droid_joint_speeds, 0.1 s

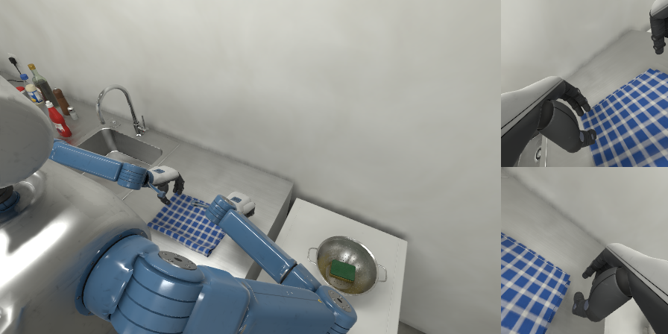R joints 33 41 -70 123 7 -82 74, 573 -107 139, 3 1 -100, 100 0 3, 26, tips 26 40 167, 21 111 183, 9 62 106, -15 57 94, -32 55 85. L joints 48 55 -87 133 12 -79 86, 530 178 171, 2 0 -100, -100 0 -2, 45, tips 22 -34 176, 34 -99 178, 9 -100 178, -14 -57 94, -30 -55 85. Torso joints 637. Camera -10 -437 1149, 63 29 -72, 45 -89 3

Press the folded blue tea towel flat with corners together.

[0.00, 0.00, 0.00, 0.00, 0.00, 0.00, 0.00, 0.33, 0.013, 0.030, 0.010, 0.021, 0.011, 0.000, 0.000, 0.000, 0.000, 0.000, 0.000, 0.000, 0.012, 0.000, 0.000, 0.00, 0.00, 0.00, 0.00, 0.00, 0.00, 0.00, 0.67, 0.000, 0.000, 0.000, 0.000, 0.000, 0.000, 0.000, 0.000, 0.000, 0.000, 0.000, 0.000, 0.000, 0.000, 0.000, 0.000]
